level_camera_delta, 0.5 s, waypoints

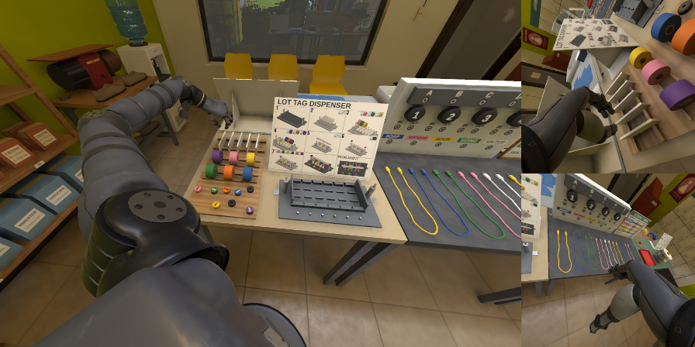R 525 177 70, 0 100 0, 72 0 69, 96, tips 15 -12 123, 21 106 124, 4 106 125, -13 107 122, -28 104 102. L -172 408 706, 3 92 38, -100 1 5, 18, tips 15 -31 124, 24 -63 125, 6 -64 125, -10 -40 66, -22 -39 59. Base. Head 46 45. Camera 541, 0 71 70, 100 0 0

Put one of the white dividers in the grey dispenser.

R500500500 L481558520503507500501t500500500i500500500m500500500r500500501l500500500 B500500500 E499500
